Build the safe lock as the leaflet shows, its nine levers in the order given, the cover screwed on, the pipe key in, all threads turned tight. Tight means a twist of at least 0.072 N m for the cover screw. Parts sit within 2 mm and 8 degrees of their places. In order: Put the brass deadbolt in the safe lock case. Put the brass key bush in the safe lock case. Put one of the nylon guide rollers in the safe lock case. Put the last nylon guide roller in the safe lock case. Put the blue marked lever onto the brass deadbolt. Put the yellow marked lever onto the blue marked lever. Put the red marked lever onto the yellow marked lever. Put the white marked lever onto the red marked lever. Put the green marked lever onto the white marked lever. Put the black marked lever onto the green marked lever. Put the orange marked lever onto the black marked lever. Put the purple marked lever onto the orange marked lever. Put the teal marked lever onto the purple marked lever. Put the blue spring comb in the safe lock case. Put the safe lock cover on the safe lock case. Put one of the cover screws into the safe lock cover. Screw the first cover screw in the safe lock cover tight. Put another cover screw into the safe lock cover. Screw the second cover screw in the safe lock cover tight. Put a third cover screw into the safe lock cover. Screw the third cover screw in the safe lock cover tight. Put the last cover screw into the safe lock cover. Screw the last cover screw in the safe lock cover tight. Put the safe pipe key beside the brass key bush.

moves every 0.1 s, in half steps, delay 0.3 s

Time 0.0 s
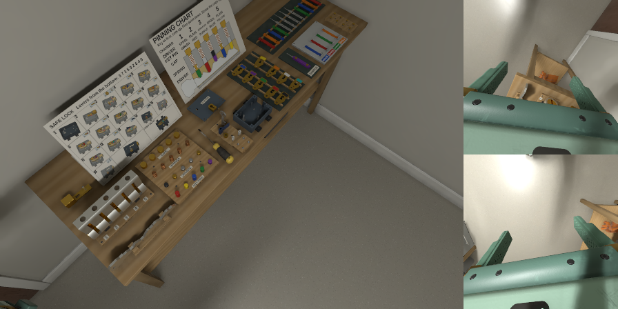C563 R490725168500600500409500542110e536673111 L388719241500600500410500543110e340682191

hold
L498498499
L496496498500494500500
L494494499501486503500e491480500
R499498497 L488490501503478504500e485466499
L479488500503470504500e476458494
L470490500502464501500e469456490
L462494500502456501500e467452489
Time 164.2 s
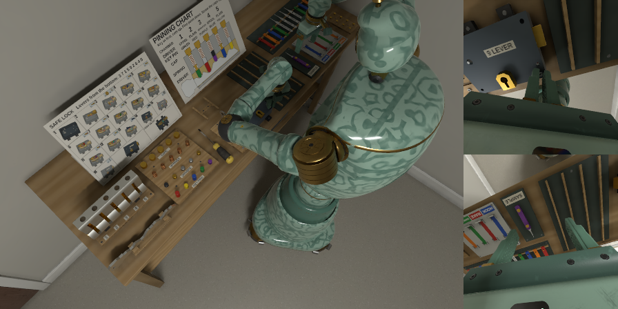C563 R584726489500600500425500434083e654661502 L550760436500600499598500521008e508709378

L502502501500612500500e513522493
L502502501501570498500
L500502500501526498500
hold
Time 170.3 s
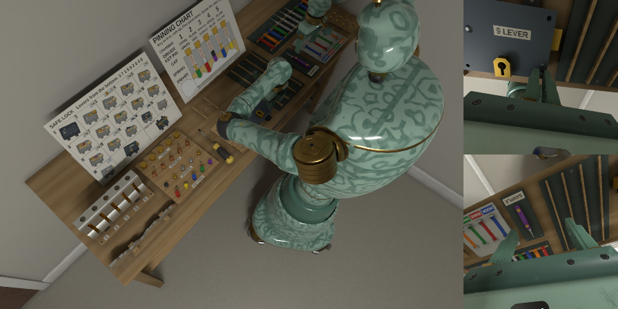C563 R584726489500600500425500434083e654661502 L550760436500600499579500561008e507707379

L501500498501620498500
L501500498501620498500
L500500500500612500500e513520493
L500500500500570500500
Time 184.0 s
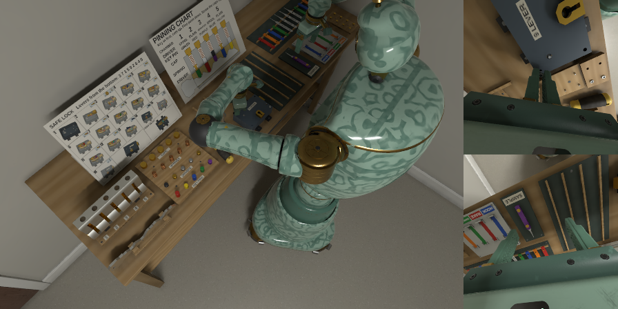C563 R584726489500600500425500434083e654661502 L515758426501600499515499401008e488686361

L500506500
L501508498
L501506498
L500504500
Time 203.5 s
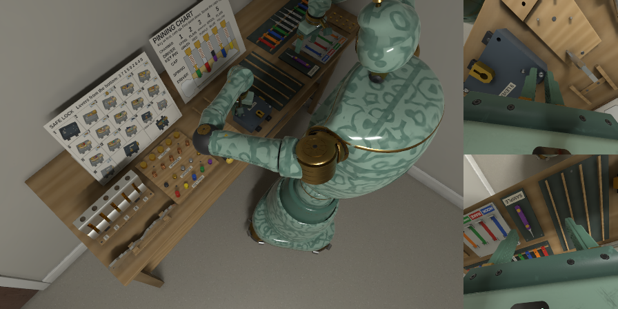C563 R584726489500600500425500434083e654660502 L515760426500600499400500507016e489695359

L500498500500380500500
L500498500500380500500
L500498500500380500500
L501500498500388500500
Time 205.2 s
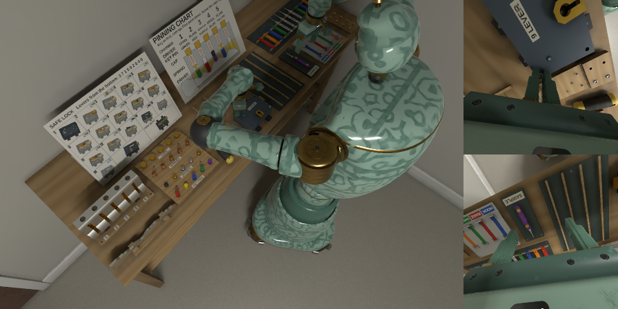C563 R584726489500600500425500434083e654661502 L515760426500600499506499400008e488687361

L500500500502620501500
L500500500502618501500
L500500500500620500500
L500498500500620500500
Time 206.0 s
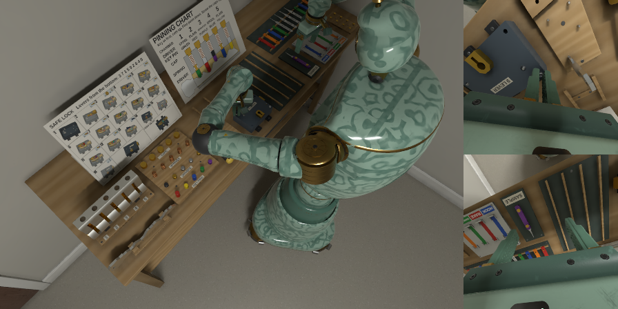C563 R584726489500600500425500434083e654661502 L515760426501600499401501510008e489694359

L502500501500620500500
L502500501500620500500
L502500501500620500500
L502500501500620500500
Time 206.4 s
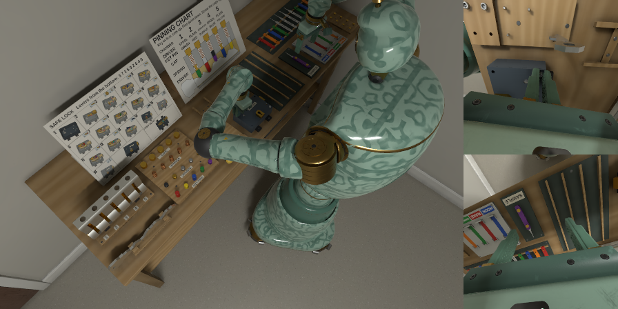C563 R584726489500600500425500434083e654661502 L515760426500600499445501584008e490698358

L502500501501622498500e507522495
L503500499501620498500
L503500499503620499500
L503500499502622501500
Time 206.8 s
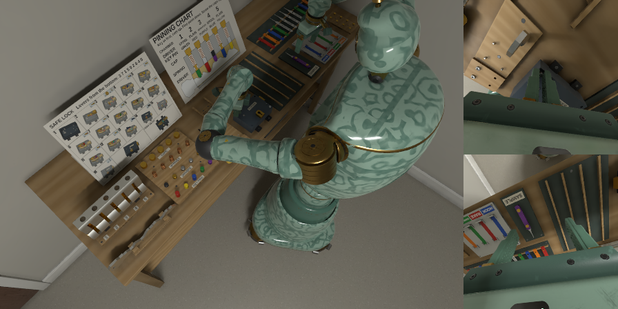C563 R584726489500600500425500434083e654661502 L515760426500600499530501595008e491701358

L503500499500620500500
L503500499500618500500
L501500498500620500500e511520497
L501500498500612500500
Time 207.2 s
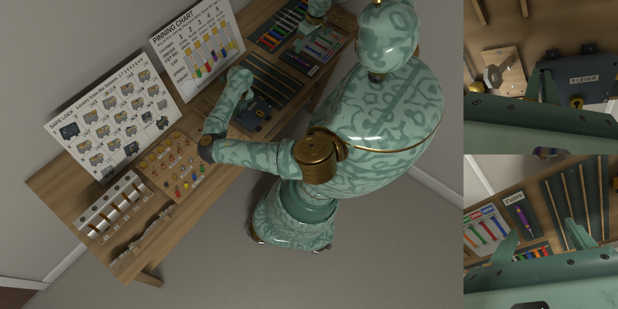C563 R584726489500600500425500434083e654661502 L515760426500600500593500536008e493705357

L501500498500572500500
hold
hold
hold
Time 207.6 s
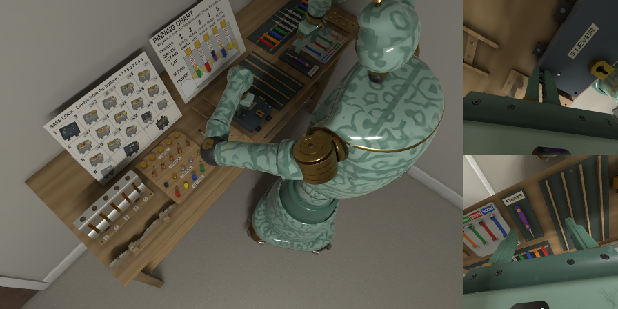C563 R584726489500600500425500434083e654660502 L515760426500600500590500457008e494708357

L500500500500500500510
L500500500500500500508
hold
hold
L501498498500474500500
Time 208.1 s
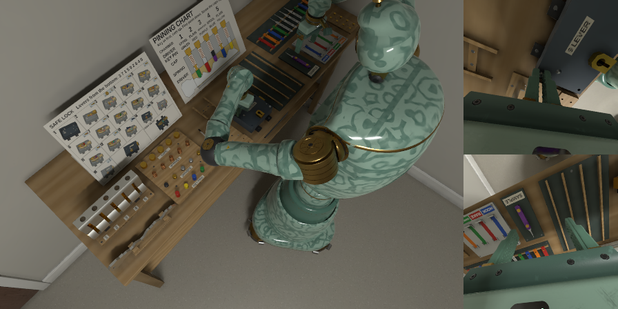C563 R584726489500600500425500434083e654661502 L515760426500600500588500453016e495709357

L501498498500426500500
L500498500500392500500
L500498500500382500500
L501500498500380500500
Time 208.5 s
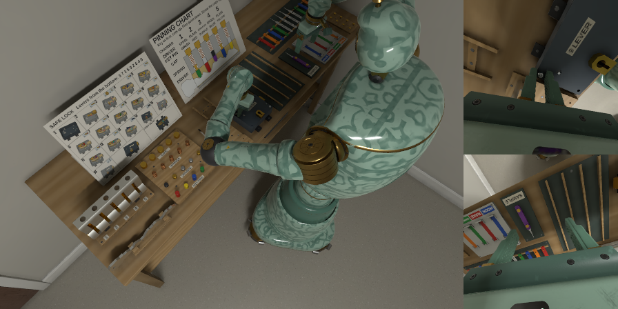C563 R584726489500600500425500434083e654661502 L515760426500600500591500459016e494709357

L500498500500380500500
L500498500501380498500e495490502
L500498500500380500500
L501500498500378500500
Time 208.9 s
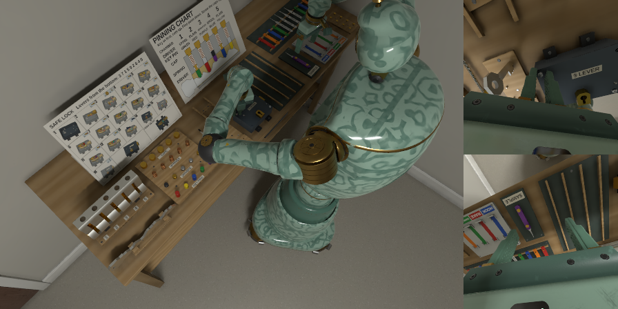C563 R584726489500600500425500434083e654660502 L515760426500600500592500539016e493705357

L501498498500380500500
L501498498500380500500
L498498499500380500500
L500500500500378500500
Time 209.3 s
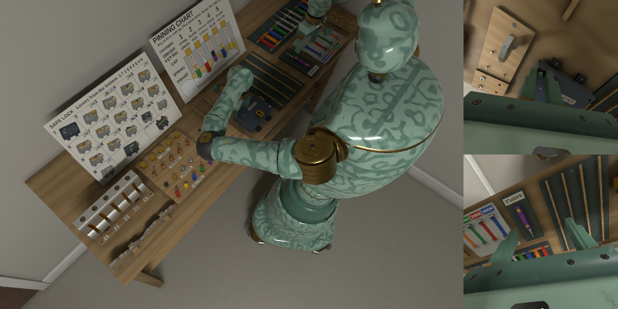C563 R584726489500600500425500434083e654661502 L515760426500600500527500596016e491702358

L501500498501380498500e497490501
L501498498501380498500
L501500498498380499500
L500500500498380499500
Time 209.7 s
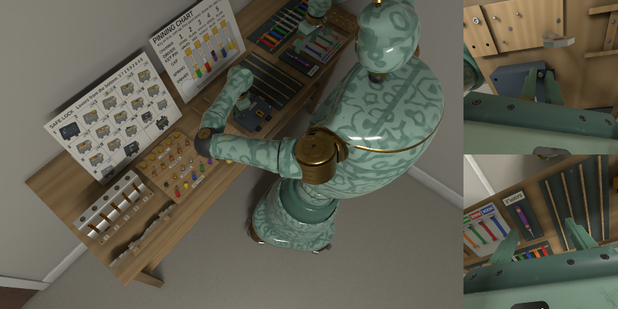C563 R584726489500600500425500434083e654661502 L515760426500600500442500582016e490698359

L500498500500378500500
L500498500500380500500
L501498498500380500500
L500500500500380500500e498490504
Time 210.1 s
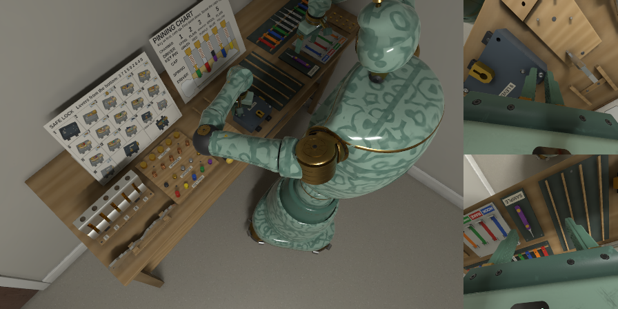C563 R584726489500600500425500434083e654660502 L515760426501600499400501507016e489695359

L500498500500378500500
L501500498500380500500
L501498498500380500500
L503500499500406500500
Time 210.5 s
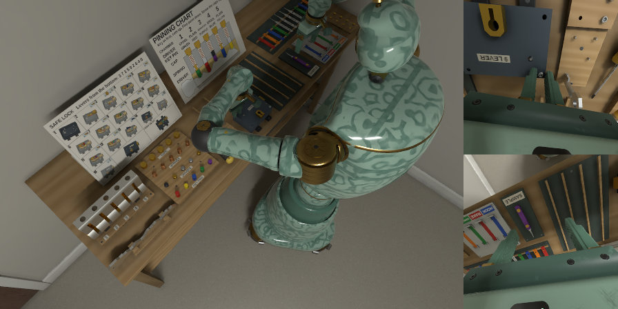C563 R584726489500600500425500434083e654660502 L515760426500600500431500427016e489692360

L500498500500452500500
hold
hold
hold
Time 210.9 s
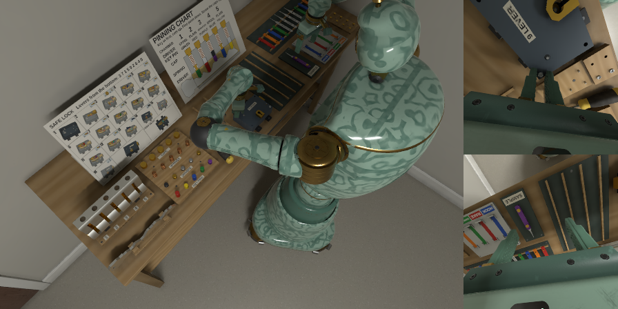C563 R584726489500600500425500434083e654661502 L515760426500600499507499400016e488688361

L502500501500502500485
hold
hold
hold
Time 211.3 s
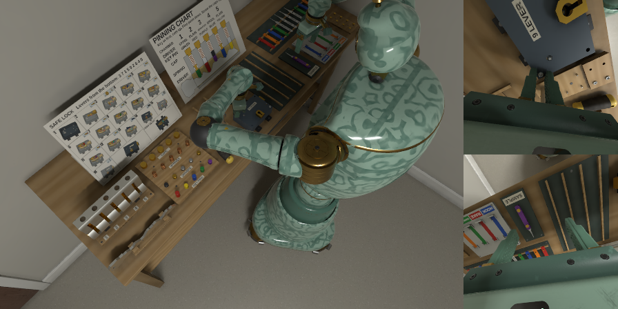C563 R584726489500600500425500434083e654661502 L515760426500600499512499401016e488688361

L502500501500526500500
L503500499501572498500
L503500499501606498500
L503500499500620500500
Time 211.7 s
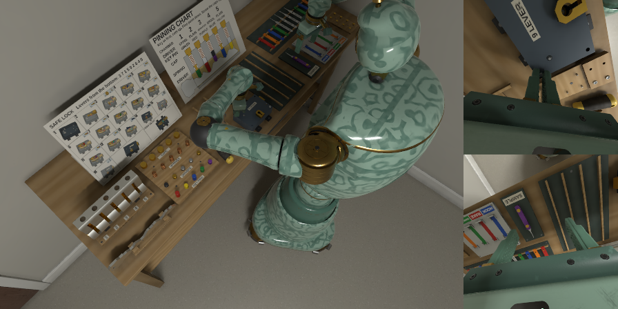C563 R584726489500600500425500434083e654661502 L515760426500600499510499400007e488688361

L503500499500622500500
L503500499500620500500
L503500499500618500500e504524493
L503500499500620500500
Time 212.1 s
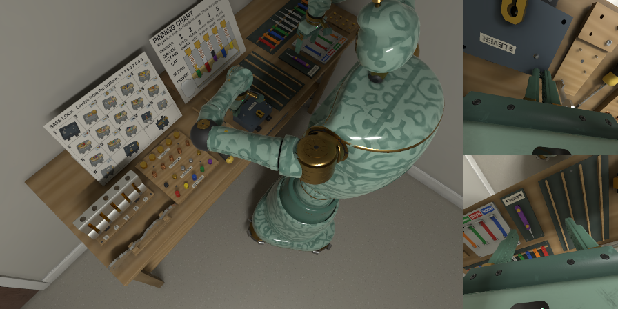C563 R583726489500600500425500434083e654661502 L515760426500600500438500421007e488690360

L503500499500620500500
L501500498500620500500
L501500498500620500500
L501500498500620500500
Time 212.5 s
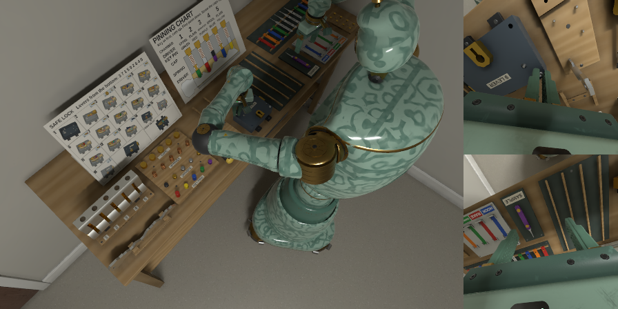C563 R583726489500600500425500434083e654661502 L515760426500600500400500497007e489695359

L501500498500620500500
L500500500500618500500
L500500500500620500500
L500500500500618500500e509522496
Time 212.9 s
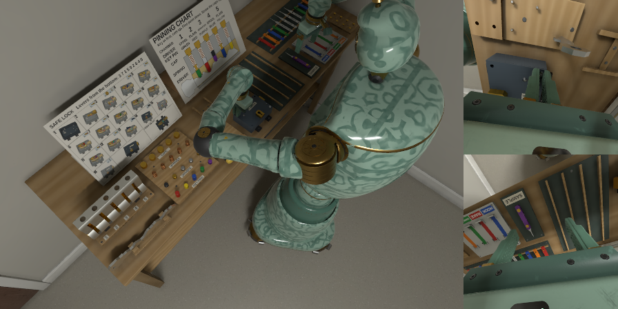C563 R584726489500600500425500434083e654661502 L515760426500600500434501575007e490698359

L500500500500620500500
L500500500502620501500
L500500500502620501500
L502500501500622500500
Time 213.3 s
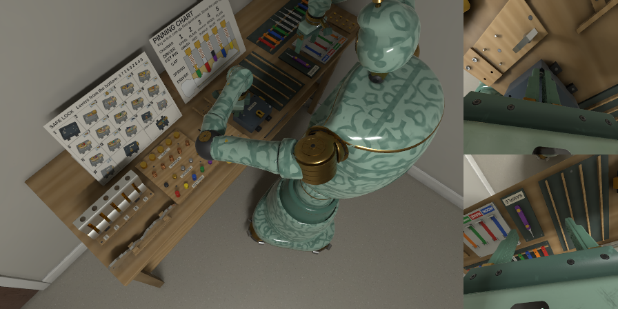C563 R584726489500600500425500434083e654661502 L515760426500600499516501599007e491701358

L502500501500620500500
L503500499500620500500
L503500499500594500500
L502500501500548500500
